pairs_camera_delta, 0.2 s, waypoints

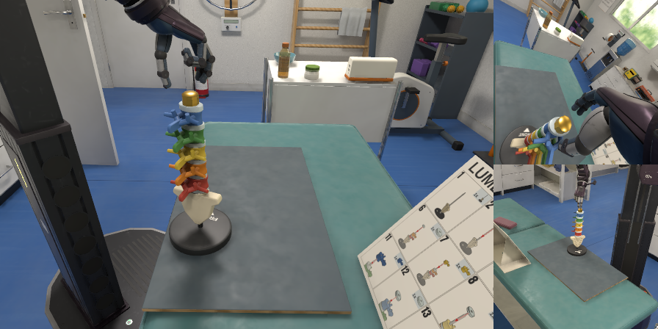R -106 -147 524, -2 85 52, 80 -30 52, 50, tips 13 8 104, 20 70 105, 5 71 105, -9 35 54, -18 33 49. Base. Camera 525, 2 -85 -53

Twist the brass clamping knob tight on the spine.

position x=-41 y=-9 z=-6 rotation rx=+0.4 ry=-14.7 rz=-9.0 thumb thumb_x=+0 thumb_y=+0 thumb_z=+0 index index_x=+0 index_y=+0 index_z=+0 middle middle_x=+0 middle_y=+0 middle_z=+0 ring ring_x=+0 ring_y=-1 ring_z=+2 little little_x=+0 little_y=+0 little_z=+0 | base forward=+0 left=+0 turn_left=+0.0
